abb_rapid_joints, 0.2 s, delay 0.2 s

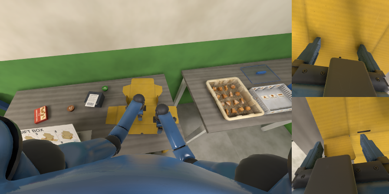R joints -24 -1 97 2 -100 -69, 378 -74 829, -8 -1 -100, 99 6 -8, 94. L joints -20 12 75 0 -86 -67, 479 71 795, 0 0 -100, -100 -6 0, 93. Torso joints 757. Base. Camera 96 3 1668, 53 3 -85, 6 -100 0
T_ROB_R: MoveAbsJ [-24.3,-1.2,96.7,1.7,-100.0,-68.9], vmax, fine, tool0;
T_ROB_R: g_MoveTo 94.0;
T_ROB_L: MoveAbsJ [-19.7,11.7,74.9,0.2,-86.5,-66.6], vmax, fine, tool0;
T_ROB_L: g_MoveTo 93.1;
Set_torso [757.0];
Set_base [0.0,0.0,0.0];

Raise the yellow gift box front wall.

T_ROB_R: MoveAbsJ [-23.4,1.8,100.2,-0.3,-101.5,-70.1], vmax, fine, tool0;
T_ROB_L: MoveAbsJ [-19.7,11.3,73.1,0.1,-84.7,-66.7], vmax, fine, tool0;
T_ROB_L: g_MoveTo 93.5;
Set_torso [755.6];
Set_base [-0.1,0.1,0.0];
